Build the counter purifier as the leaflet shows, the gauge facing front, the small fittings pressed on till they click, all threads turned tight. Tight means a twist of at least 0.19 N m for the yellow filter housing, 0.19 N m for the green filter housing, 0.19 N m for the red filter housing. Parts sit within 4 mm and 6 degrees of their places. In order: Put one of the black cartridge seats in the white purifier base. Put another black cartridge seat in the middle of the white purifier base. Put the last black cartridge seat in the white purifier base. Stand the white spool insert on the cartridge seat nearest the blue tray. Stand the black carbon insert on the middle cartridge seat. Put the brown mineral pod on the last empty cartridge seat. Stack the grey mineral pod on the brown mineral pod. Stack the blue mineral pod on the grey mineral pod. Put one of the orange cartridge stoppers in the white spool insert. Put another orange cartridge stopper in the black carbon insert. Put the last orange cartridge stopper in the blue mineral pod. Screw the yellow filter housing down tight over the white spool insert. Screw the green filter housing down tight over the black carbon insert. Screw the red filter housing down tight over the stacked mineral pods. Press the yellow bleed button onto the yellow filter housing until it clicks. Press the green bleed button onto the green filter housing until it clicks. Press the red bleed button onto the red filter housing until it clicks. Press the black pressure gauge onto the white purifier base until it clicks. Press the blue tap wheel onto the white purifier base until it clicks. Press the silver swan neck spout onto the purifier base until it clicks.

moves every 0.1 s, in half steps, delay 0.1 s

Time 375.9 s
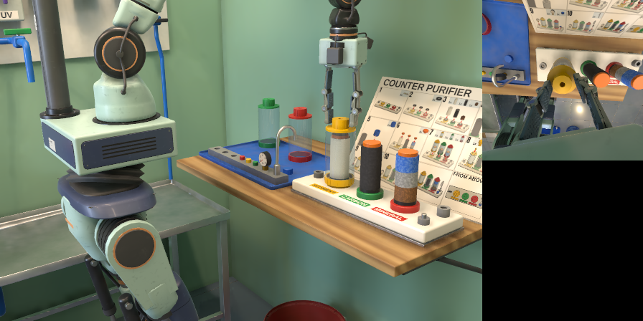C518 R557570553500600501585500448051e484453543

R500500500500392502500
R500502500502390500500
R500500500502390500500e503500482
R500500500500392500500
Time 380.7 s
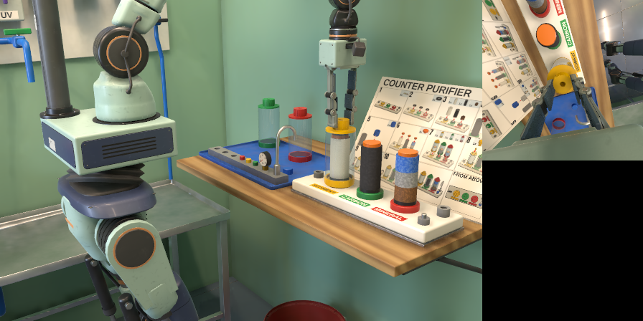C518 R557571554500600501408501460037e483454551

R500500498496610500500
R500500498496610500500
R500500498498608500500
R500500498498610500500e500510524
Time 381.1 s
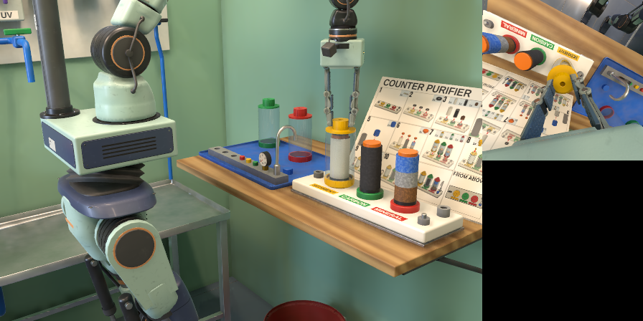C518 R557571554500600500408500539037e483455558

R500500498498610500500
R500500498498602500500
R500500498498580500500
R500500498498554498500
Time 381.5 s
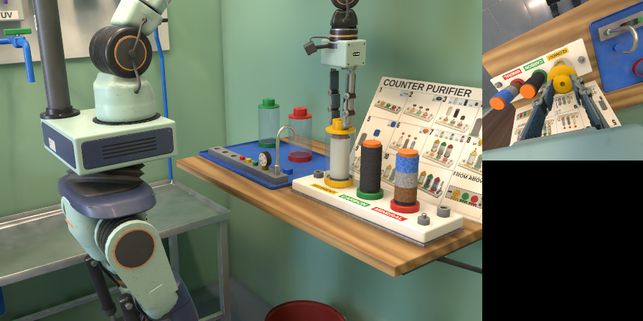C518 R557571554499600500463500593036e482458563

R500500498498524498500
hold
hold
R500500498498498500515
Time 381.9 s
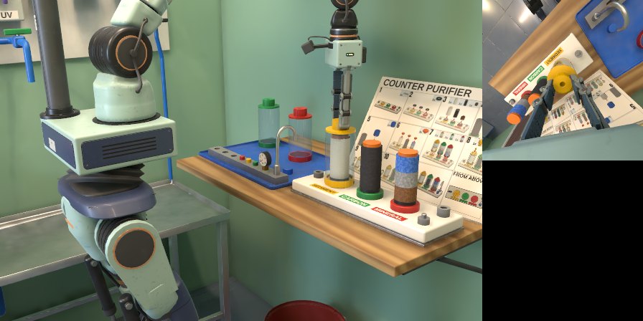C518 R557571554500600500487500599036e482458565

hold
hold
hold
R500500502500498500500
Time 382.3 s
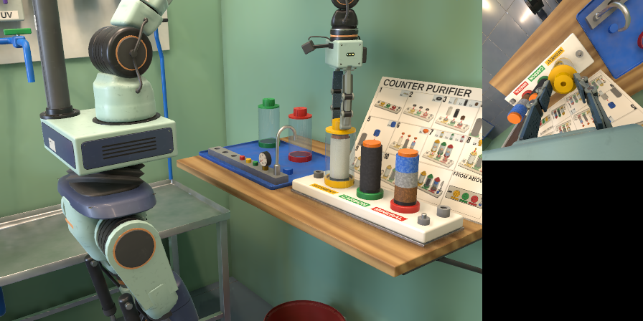C518 R557571553499600500486500599051e482458565

R500500500500480500500
R500500500500454500500
R500500500502426500500
R500500500502404500500
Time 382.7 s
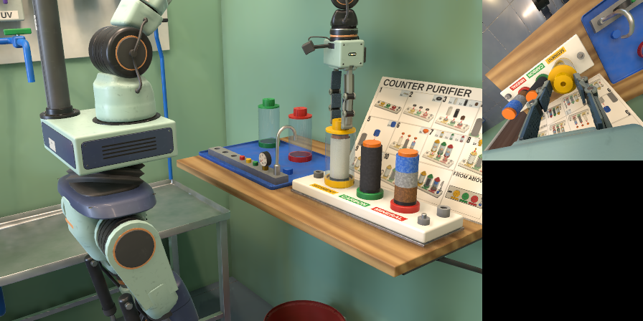C518 R557571554500600499471501596052e482458564

R500500500500394500500
R500500500500390502500
R500500500500392502500
R502500500502390500500
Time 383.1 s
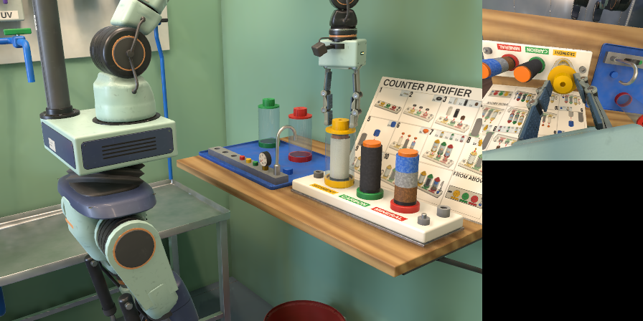C518 R557571553500600499413500549052e483456558

R500500500502390500500
R498500500500388502500
R500500502500392502500
R500500502502392500500
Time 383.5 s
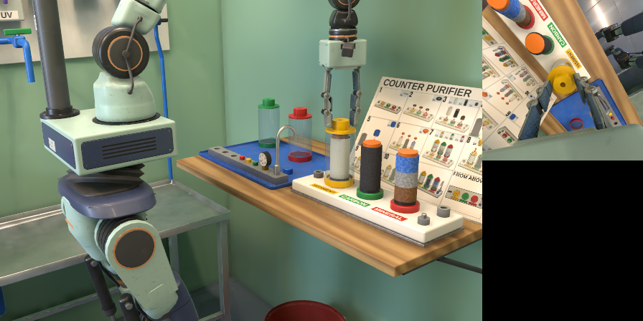C518 R557571553500600499405500469051e483454551

R500500500502390500500
R500500498500392502500
R500500500500390502500
R500500500500390500500
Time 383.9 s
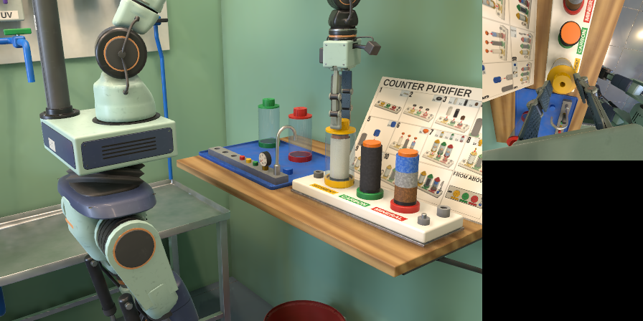C518 R557571553501600500457500410051e484454546

R500500500502392500500
R500500500502392502500
R500502500500390502500
R500502500500392500500
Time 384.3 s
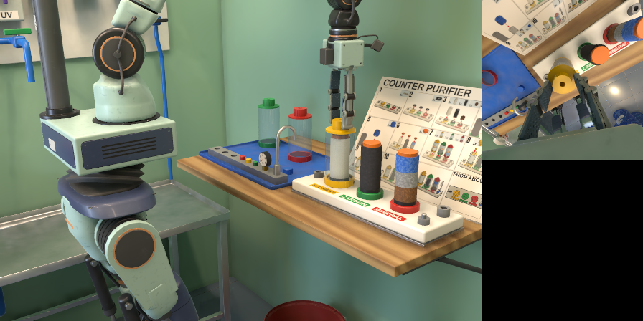C518 R557571553500600501537500407052e485454540

R500500500502390500500
R500500500502388500500
R500500500500388500500
R500500500500390500500
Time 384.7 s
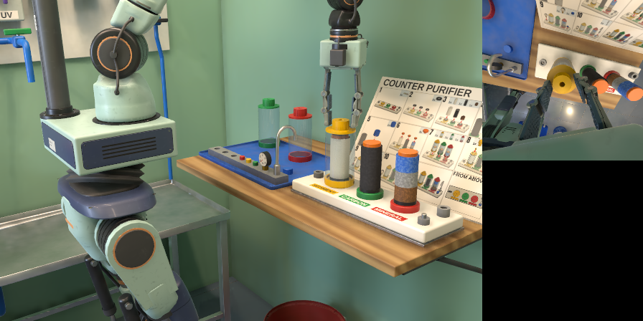C518 R557571553500600501593500463052e486454534

R500500500500390500500
R500500500500390500500
R500500502500390502500
R500500500500390502500
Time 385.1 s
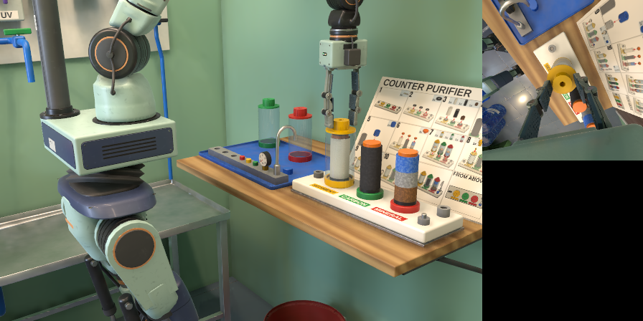C518 R557571553500600500590500543051e487455529

R500500500502390500500e507510461
R500500500502390500500
R500500500502392500500
R500500502500396500500
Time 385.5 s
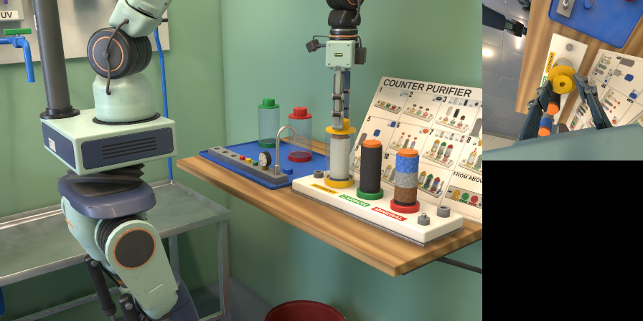C518 R557571553500600500529500596052e489457521

R500500500500412500500
R500500500500434500500e508512473
R500500500502462500500
hold
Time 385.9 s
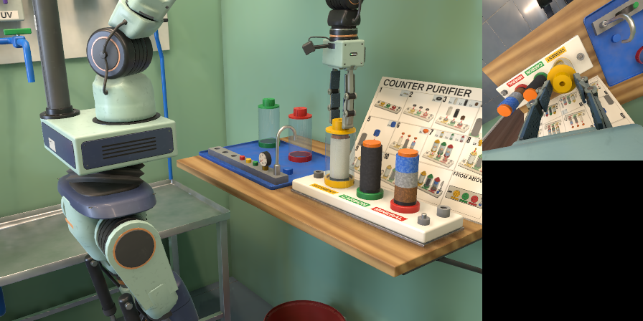C518 R557571554500600499464501593052e490460515

hold
hold
R500500500498500500460
R500500500498500500460
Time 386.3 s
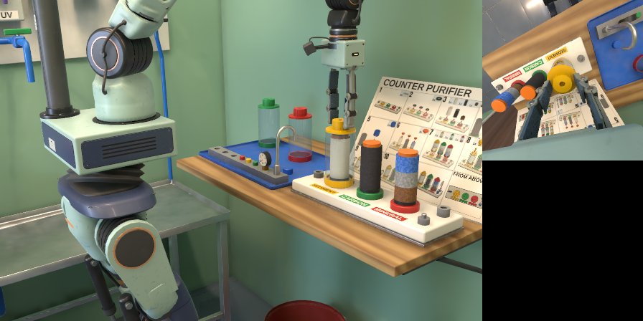C518 R557571554500600500460500591052e490460514

R500500500500500500460
hold
R500500500500500500460
R500500500500500500460
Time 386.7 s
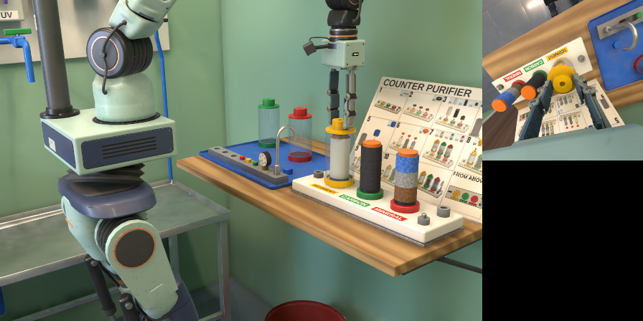C518 R557571553500600499459501591041e490460514

R500500500500500500490
R500500500500500500490
R500500500500512500490
R500500500500534500500
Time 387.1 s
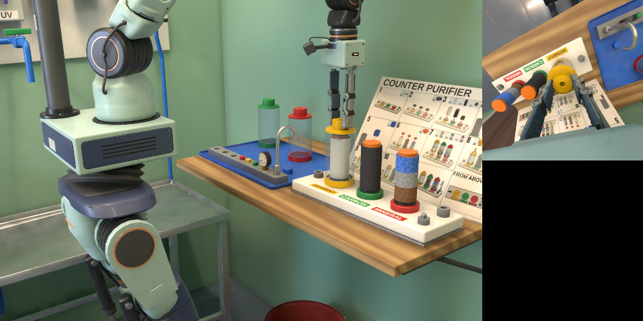C518 R557571553500600499459501591039e490460514

R500500500500558500500
R500500500500582500500
R500500500500598500500
R500500500500606500500
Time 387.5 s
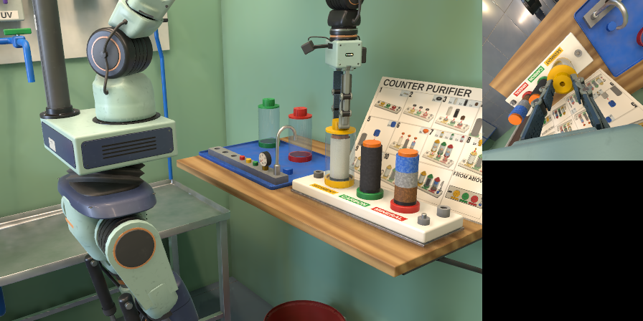C518 R557571553500600500499500600039e490459518

R500502500500606500500
R500502500498604500500
R500502500498606500500
R500502500498606500500
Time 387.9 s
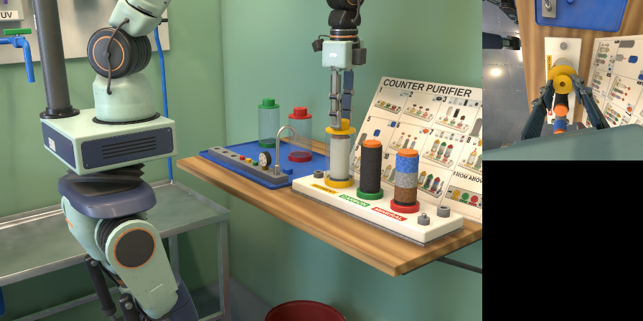C518 R557571553500600500570500572039e488456524

R500502500498606500500
R500502500498602500500
R500502500498604500500
R500502500498604500500
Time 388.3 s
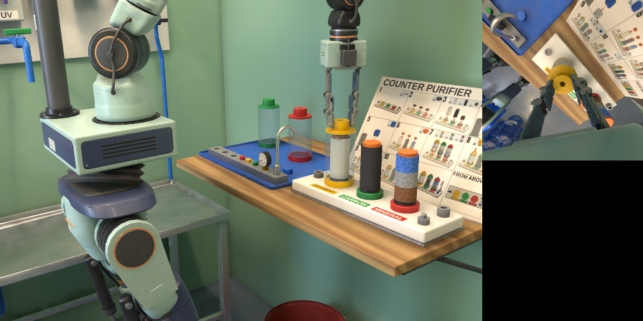C518 R557571553500600501600500501039e487455531

R500502500498602500500
R500502500498606500500
R500502500500606500500
R500502500500604500500e497500518
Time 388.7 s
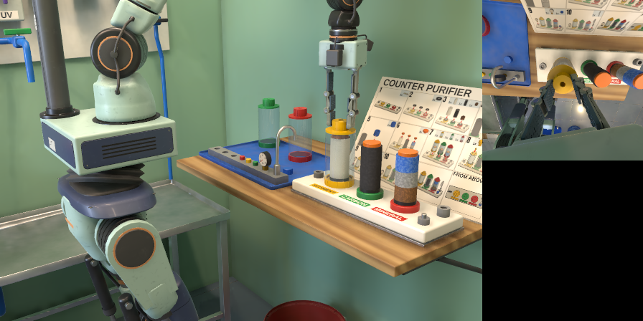C518 R557571553500600501572500430039e486454537

R500502500498604500500
R500502500498602500500
R500502500498604500500
R500502498498606500500
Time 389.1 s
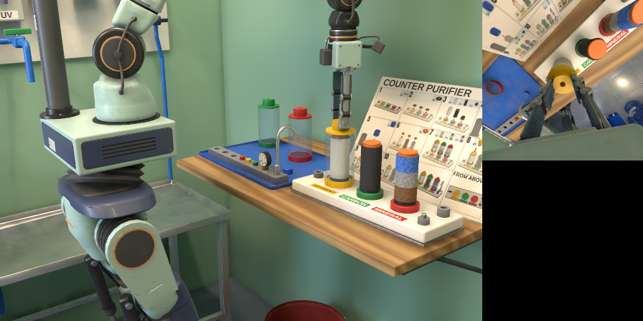C518 R557572554500600501503501400039e485454541

R500500498498604500500
R500500498498604500500
R500500498498604500500
R500500498496604500500
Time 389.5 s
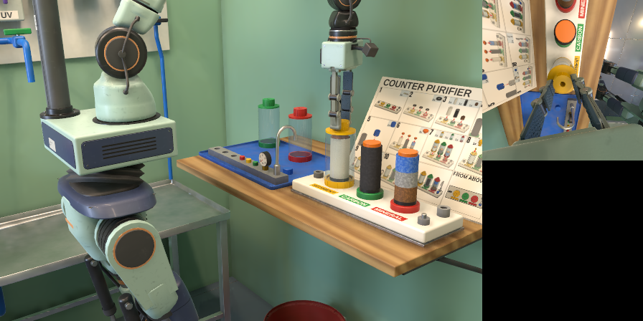C518 R557572554501600501431501428039e484454547

R500500498496606500500
R500500498496604500500
R500500498498606500500
R500500498498604500500
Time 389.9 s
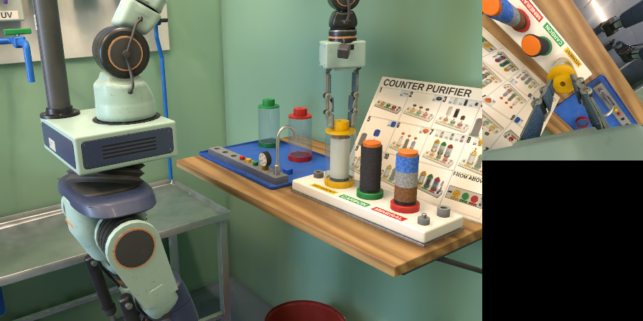C518 R557572554501600500400501498039e483455553

R500500498498598500500e502508522
R500500498498588500500
R500500498498572500500
R500500498500558500500
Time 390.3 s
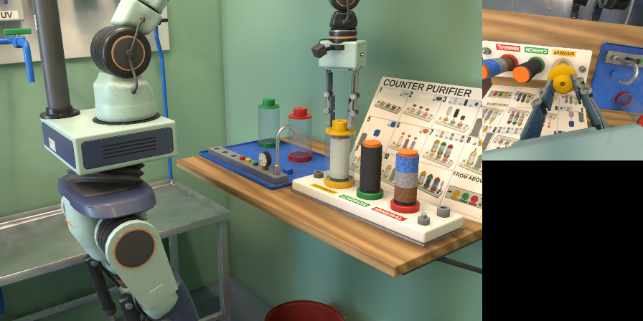C518 R557572554500600500423500564039e483456558

R500500498500544500500
R500500498500534500500
R502500500498524500500
hold
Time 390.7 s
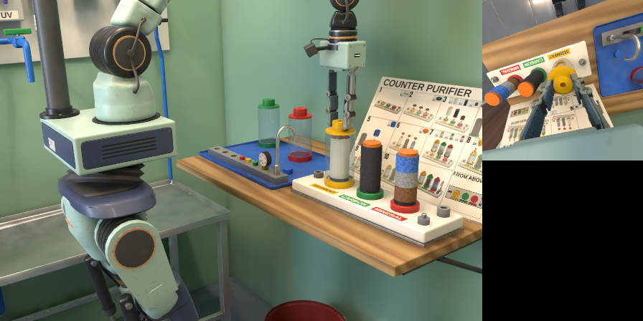C518 R557572553500600500449500586038e483457561

hold
R504500500500514498500
R504500500500526498500
R504500500500530498500
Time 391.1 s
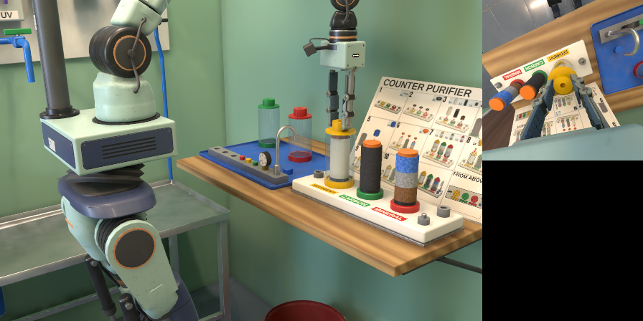C518 R557572553499600499457500590037e483457562

R502500498500530498490
R500502498500534498500
R500502498500536500500
R500502498500526500500
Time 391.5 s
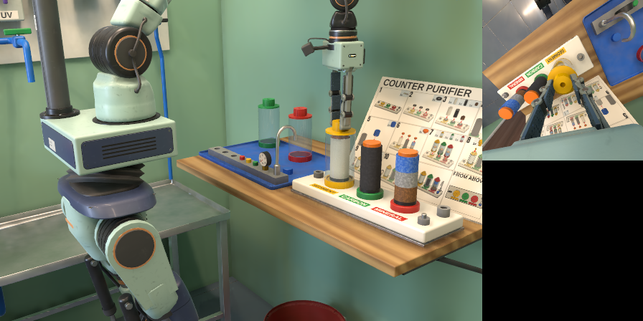C518 R557572554500600500475500597038e482458564

hold
hold
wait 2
R500502498498508500513
hold
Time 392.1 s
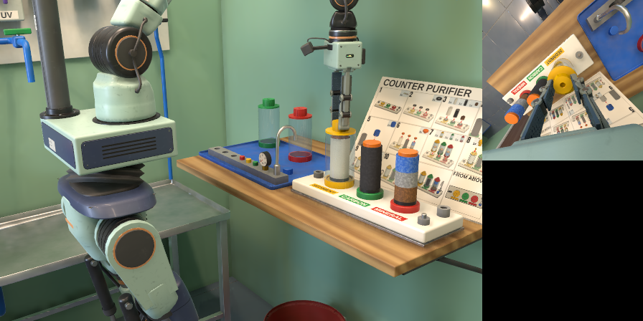C518 R557572554500600500483500599038e482458564

hold
hold
R500490502
R500476502
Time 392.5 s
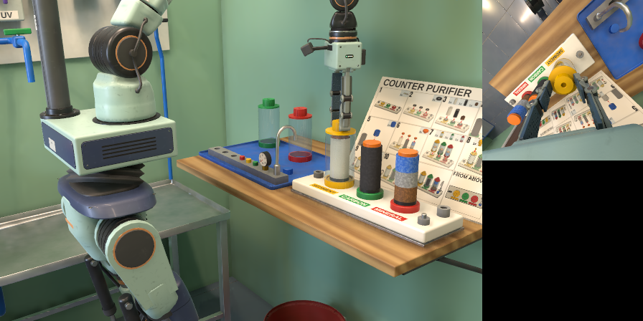C518 R557572553499600499487501599051e482458565

R499456508500494500500
R496440520500486500500
R489436543500470500500
R480444570500450500500
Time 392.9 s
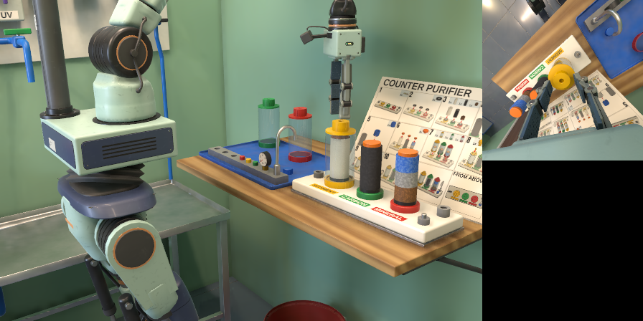C518 R556564555500600499482501598051e478455564

R473458590500436502500
R472470601500430502500
R472480601500428500505
R470488603500426502500
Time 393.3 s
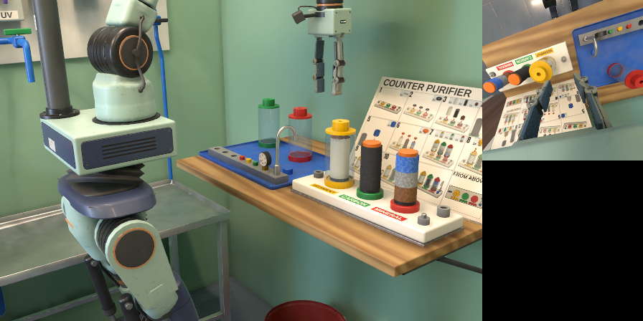C518 R551554573500600499442501581051e471451564

R470490603502428502500
R470494605502428502500
R470498603500428500500
R470500607502426500500
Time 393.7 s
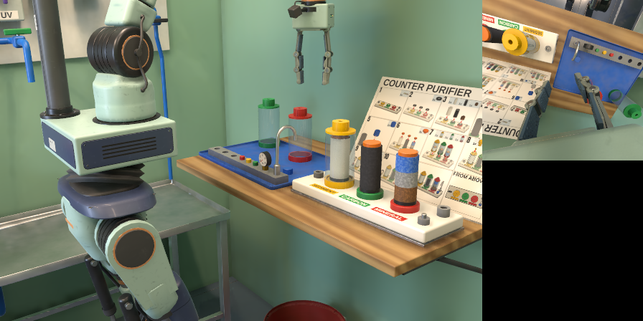C518 R545551595500600499408500539056e468451567

R472502603502428502500
R470506605500426502500
R470508605500426500500
R468510605502426500500
